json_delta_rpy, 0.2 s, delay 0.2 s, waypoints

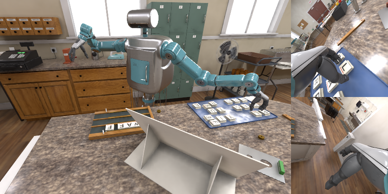R 421 -342 314, 0 0 -100, 100 0 0, 96, tips 15 -12 123, 21 106 124, 4 106 125. L -115 804 54, -1 1 -100, 69 -73 -1, 52, tips 15 -13 125, 21 -80 126, 4 -80 125. Base. Camera 908 709 542, -68 -56 -48, -63 77 -1

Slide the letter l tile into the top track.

{"right": {"position": {"x": -0.1, "y": -0.4, "z": -0.1}, "rotation": {"roll": -0.1, "pitch": 0.2, "yaw": -0.1}}, "left": {"position": {"x": -12.1, "y": 9.2, "z": -1.0}, "rotation": {"roll": 0.3, "pitch": 0.4, "yaw": 5.5}, "thumb": {"thumb_x": 0.1, "thumb_y": -0.2, "thumb_z": 0.0}, "index": {"index_x": 0.0, "index_y": -0.5, "index_z": 0.0}, "middle": {"middle_x": 0.0, "middle_y": -0.1, "middle_z": 0.0}}, "base": {"forward": 0.1, "left": 0.1, "turn_left": 0.0}}
